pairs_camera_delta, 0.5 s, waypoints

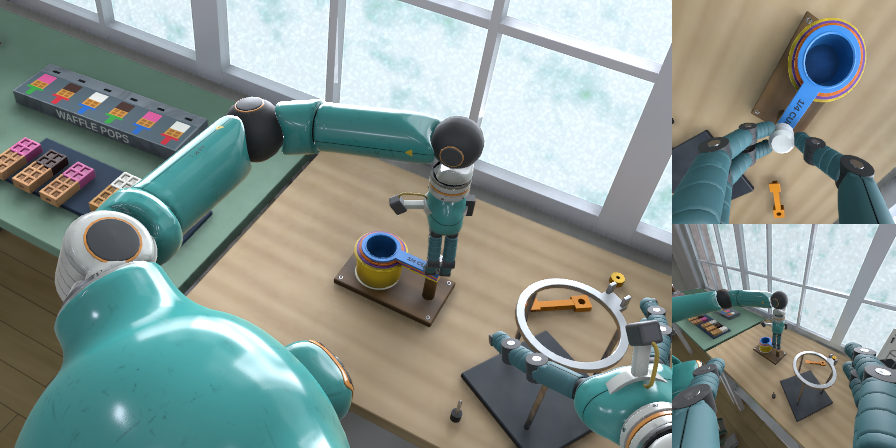R 233 104 728, -11 -40 91, 99 -15 6, 126, tips 0 -75 146, 12 74 147, -12 74 147. L 158 53 1201, -4 70 71, 2 -71 71, 20, tips 0 18 145, 12 -18 146, -12 -19 146. Base. Camera 988, 5 -70 -71

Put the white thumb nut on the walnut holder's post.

R: position x=+0 y=+0 z=+0 | L: position x=+1 y=+1 z=+2 rotation rx=-1.6 ry=+31.8 rz=+32.4 grip=-15 thumb thumb_x=+0 thumb_y=-12 thumb_z=-4 index index_x=+0 index_y=+9 index_z=-3 middle middle_x=+0 middle_y=+11 middle_z=-3 | base forward=+0 left=+0 turn_left=+0.0
